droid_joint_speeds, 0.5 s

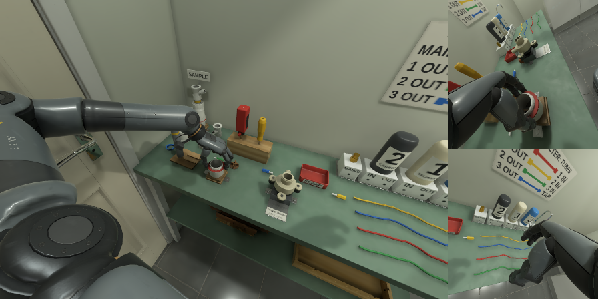R joints 94 100 -68 120 -97 89 -110, 480 -267 293, 0 0 -100, 87 -49 0, 74, tips 17 1 123, 28 92 125, 6 92 124, -13 40 67. L joints 56 97 -68 117 118 -42 -41, 507 291 67, 0 0 -100, -48 88 0, 60, tips 17 -9 124, 27 -85 125, 6 -85 124, -14 -43 56. Torso joints 583. Base. Camera 123 41 545, 65 37 -66, 49 -87 0

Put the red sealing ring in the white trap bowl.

[0.00, 0.00, 0.00, 0.00, 0.00, 0.00, 0.00, 0.23, 0.000, 0.000, 0.000, 0.000, 0.000, 0.000, 0.000, 0.000, 0.000, 0.000, 0.000, 0.000, 0.00, 0.00, 0.00, 0.00, 0.00, 0.00, 0.00, 0.28, -0.001, 0.019, 0.000, 0.000, -0.014, 0.000, 0.000, -0.015, 0.000, 0.000, 0.001, 0.004, 0.000, 0.000, 0.000, 0.000]
